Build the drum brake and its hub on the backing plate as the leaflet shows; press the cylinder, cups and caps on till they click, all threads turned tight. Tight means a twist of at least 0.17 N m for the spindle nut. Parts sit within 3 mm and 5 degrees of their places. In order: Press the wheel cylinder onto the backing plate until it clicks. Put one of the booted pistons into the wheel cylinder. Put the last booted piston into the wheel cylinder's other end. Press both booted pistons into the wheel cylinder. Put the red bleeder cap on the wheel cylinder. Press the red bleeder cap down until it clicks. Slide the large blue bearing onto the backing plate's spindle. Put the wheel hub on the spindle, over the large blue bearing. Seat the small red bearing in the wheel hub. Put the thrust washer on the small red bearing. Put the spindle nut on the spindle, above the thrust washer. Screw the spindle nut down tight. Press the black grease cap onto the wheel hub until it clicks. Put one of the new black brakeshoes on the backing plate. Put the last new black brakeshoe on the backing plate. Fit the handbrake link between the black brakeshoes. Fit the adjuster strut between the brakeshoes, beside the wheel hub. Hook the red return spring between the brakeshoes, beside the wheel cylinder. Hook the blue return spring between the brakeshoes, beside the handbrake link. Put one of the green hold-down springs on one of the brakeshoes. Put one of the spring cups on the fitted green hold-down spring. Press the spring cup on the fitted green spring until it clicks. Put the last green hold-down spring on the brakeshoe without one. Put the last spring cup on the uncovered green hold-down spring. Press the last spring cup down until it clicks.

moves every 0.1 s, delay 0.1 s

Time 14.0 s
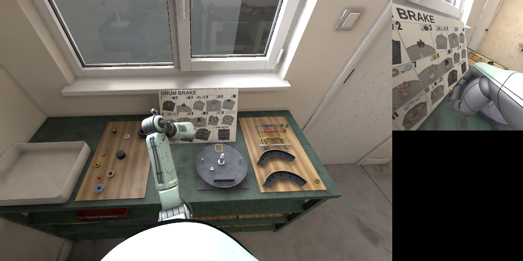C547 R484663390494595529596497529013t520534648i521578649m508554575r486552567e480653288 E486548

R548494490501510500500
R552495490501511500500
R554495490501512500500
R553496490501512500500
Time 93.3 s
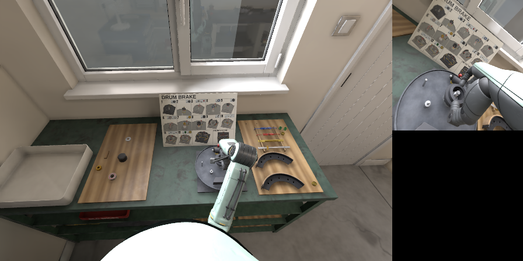C547 R529672362497600502497498600027t522525629i522588631m508554576r487552568e505661266 E486548

R500510500
R500508500
R500504500
hold
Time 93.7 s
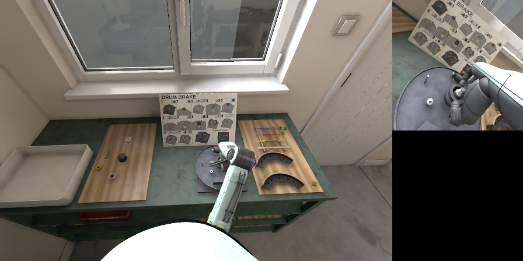C547 R529676362497600502497498600027t522525629i522588631m508554576r487552568e503662263 E486548

hold
R500501499500500501500t501508498i501492498
Rt501500500i500499500
Rt500499500i500501500
hold
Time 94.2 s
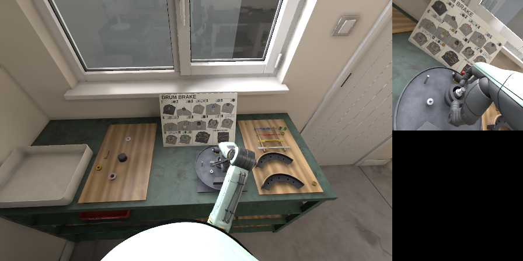C547 R529676362496600502497497600028t522524629i522589631m508554576r487552568e503662263 E486548

Rt499499500
Rt499498500i500501500
Rt497496504i499502504
R500500500i499503504
Rt497496504
Rt498496503i499502502
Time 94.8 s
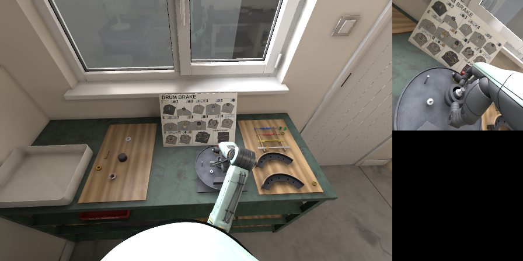C547 R529676362496600503497497600031t520522631i521591634m508554576r487552568e504662263 E486548

Rt499496502
Ri500499500
Rt501496502i500499499
R500502500t502496502
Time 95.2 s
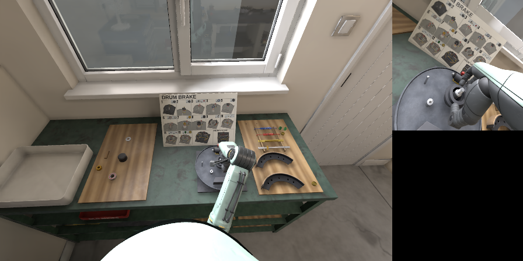C547 R529675362496600502498498600034t519521633i521594635m508554576r487552568e504662264 E486548

R500498500t502496501i500499499
R500495500t502497501
R500493500t501500499m500499503r500499502
R500493500t500503498m500499507r500498506
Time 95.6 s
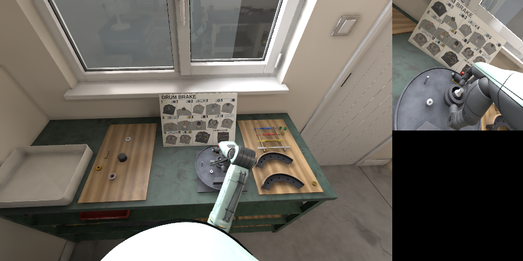C547 R529674362496600502497498600037t521517634i521593634m508554576r487552568e504662264 E486548

Rm500500507r500499506
Rm500500507r500499507
Rm500500506r500499506
Rm500499505r500498505
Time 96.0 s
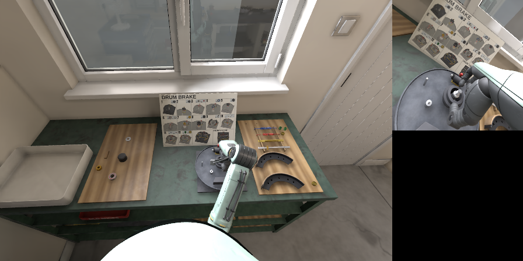C547 R529673362496600502498498600033t521520632i521592634m508553584r487550575e504662265 E486548

R500495500
R500486500m500500502
R497478500
R491474499500499500500
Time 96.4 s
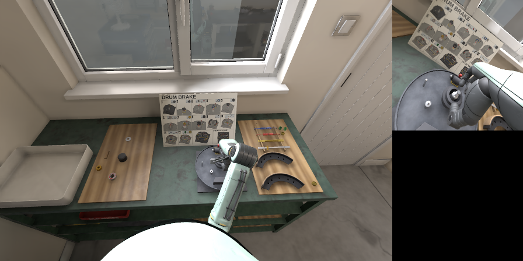C547 R529670362496600502498497600033t521520632i521592634m508552589r487548579e505661266 E486548

R478479498500497500500
R460492497499496499500
R447504497499495499500
R442509496500494500500
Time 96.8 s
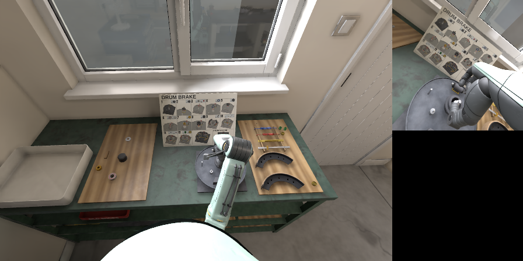C547 R519662361497600502494498600033t521520632i521592634m508553590r487548579e503661268 E486548

R441511496500494500500
R441512496500493500500
R441513496500493500500
R441512496500494501500
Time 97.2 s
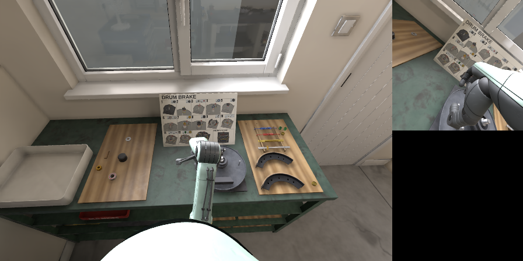C547 R493667359498600501485498599033t521520632i521592634m508553590r487548579e496663262 E486548

R441512496500494501500
R441512496500494500500
R441512495500494500500
R441512496500493501500
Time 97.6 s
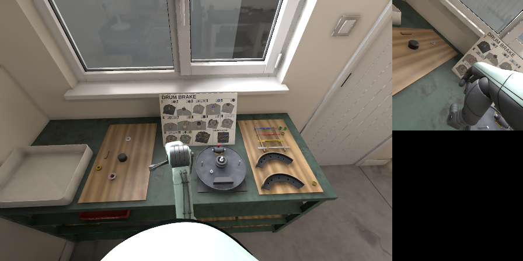C547 R467672358499600501476499597033t521520632i521592634m508553590r487548579e491663259 E486548

R441512496500493501500
R441512496500494500500
R440511497500494500500
R440512497500494501500
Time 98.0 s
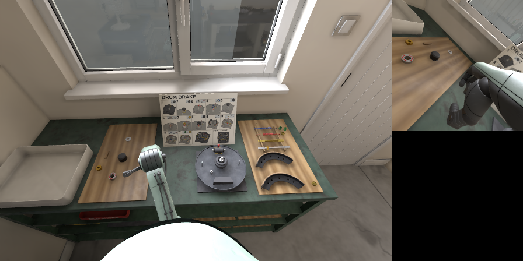C547 R441677356500600501467499594033t521520632i521592634m508553590r487548579e486663260 E486548

R441512496500494501500
R442512496500494501500
R444510497500494501500
R448509497500494500500
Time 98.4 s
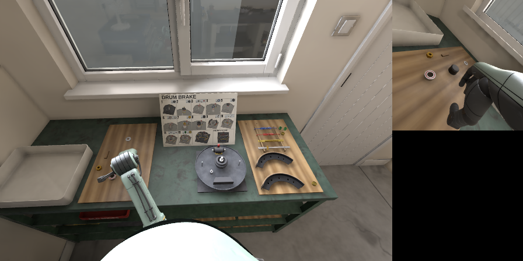C547 R415683354500600500458500591033t521520632i521592634m508553590r487548579e477661265 E486548

R458508498500495500500
R469506499500497501500
R482503500500498501500
R493501500
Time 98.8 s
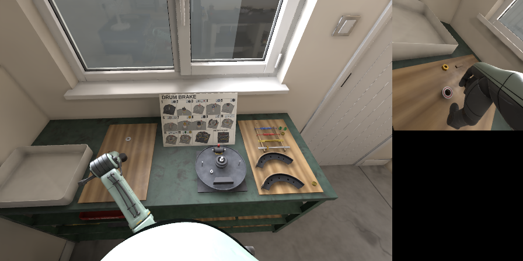C547 R396686353501600500452501588033t521520632i521592634m508553590r487548579e469658269 E486548

hold
hold
hold
hold
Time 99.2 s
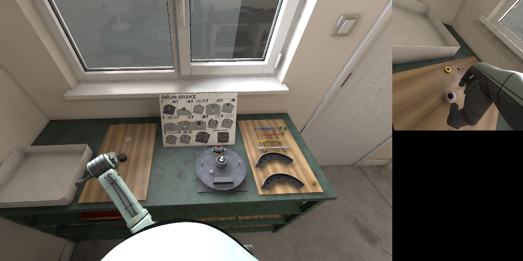C547 R394687352500600500451500587033t521520632i521592634m508553590r487548579e468658270 E486548

R498507500t501502497i501498497
R496513499t501505496i501495496
R496515498t500504499i500496499m500500499r500500499
R497514499t500500499i500500499m499500500r500500501
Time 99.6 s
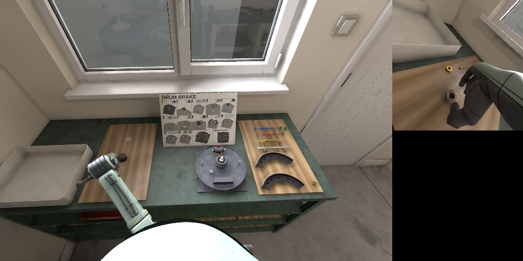C547 R393690352500600500451500587029t522523629i522590631m508553590r487548579e468658269 E486548

R499512499t500498501i501498499m499500500r500500501
R500509499t500504500i501493497m500500498r500500499
R500506500t500500499i500499500m501500500r500501500
R500502500t501501499i500499500
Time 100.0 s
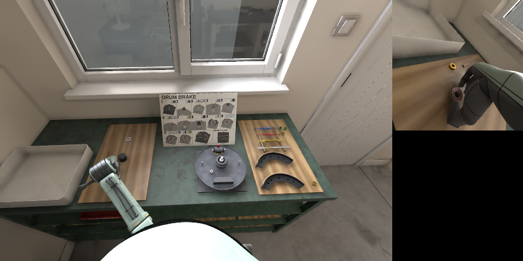C547 R392695352500600500451500587026t522524630i523586630m507553589r487548580e469658268 E486548

Ri499503501r500500501
hold
Rt500501500i500499500
Rt500505500i501495500
hold
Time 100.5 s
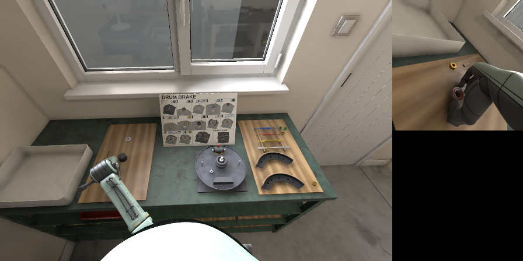C547 R392695352500600500451500587025t522525629i522586630m508553589r487548580e469658268 E486548

Rt500504500i501495500
Rt500503500i500495500
Rt500503499i500495499r500500499
Rt501515494i502485493m500500497r500500497
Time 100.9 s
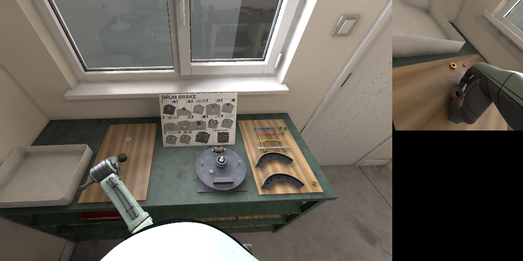C547 R392695352500600500451500587018t522529629i523581631m508553589r487548580e469658268 E486548

Rt503527488i505476486m500500496r500500496
Rt504529487i506474484r500500496
Rt504531485i506471483m500500496r500500496
Rm500500496r500500497
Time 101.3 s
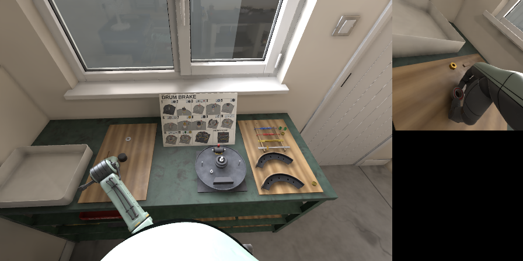C547 R392695352500600500451500587016t522531628i523579630m508553586r487549576e469658268 E486548

Rt504531484m500500496r500500497
Rm500500496r500501497
R500499500
R500492500i506470482m500500497r500501497
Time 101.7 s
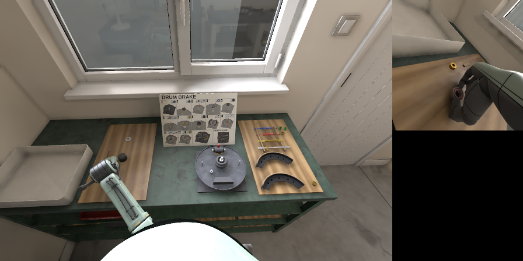C547 R392695352500600500451500587015t522532629i524580630m508553581r487549572e469658268 E486548

R501483500m500501497r500501497
R505475500500501500500
R512472501500502500500
R529475503500505500500m500501499r500502499
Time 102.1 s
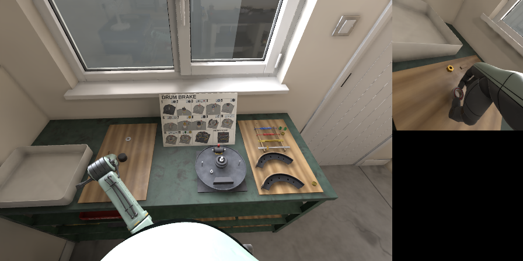C547 R393689352500600500451500587015t522532629i523580630m508554577r487550568e469658269 E486548

R546480504500507500500
R557484504500509500500
R562487505499510499500
R564488505499510499500
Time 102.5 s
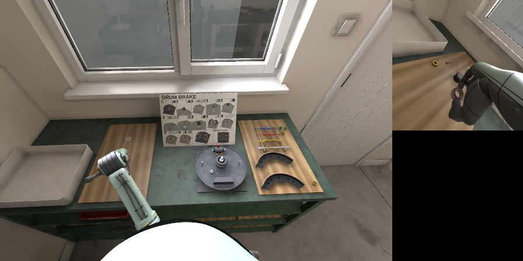C547 R411679353499600501460499592016t522532629i523580630m508555576r487552567e475660266 E486548

R564488505499510499500
R563489505499510498500
R563488505499510498500
R564488505499510499500
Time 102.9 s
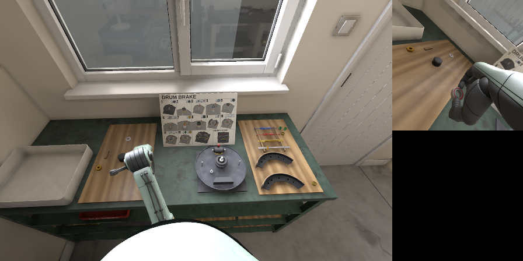C547 R439674355500600500475500597016t522532629i523580630m508555576r487552567e484662262 E486548

R564488505500510499500
R563488505500510498500
R563488505499510498500
R564488506499510499500
